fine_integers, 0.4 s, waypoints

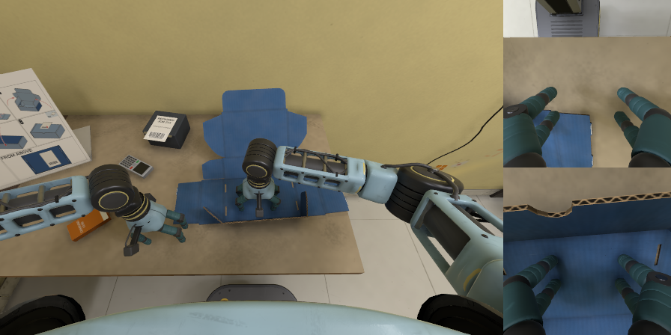R 390 -17 16, 0 0 -100, -1 100 0, 77, tips 19 -46 131, 19 47 131, -19 47 131, -19 -45 131. L 289 229 41, -8 -14 -99, -2 99 -14, 77, tips 19 47 131, 19 -47 131, -19 -47 131, -19 47 131. Base. Head 0 56. Camera 121 2 600, 56 0 -83, 0 -100 0
38964,-1734,1636,-160,31399,-19,7695,1857,-4571,13085,1857,4744,13079,-1857,4732,13086,-1857,-4536,13084,28851,22864,4107,251,-30495,2142,7748,1862,4684,13094,1857,-4684,13081,-1857,-4684,13079,-1857,4684,13089,0,0,0,-19,9761

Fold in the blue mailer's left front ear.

38329,-612,2372,-465,31430,-42,7913,1858,-4872,13183,1857,4672,13107,-1857,4675,13111,-1857,-4939,13184,29002,22828,4074,255,-30485,2149,7729,1861,4680,13098,1857,-4711,13049,-1857,-4713,13047,-1857,4703,13058,5,-3,0,-27,9760
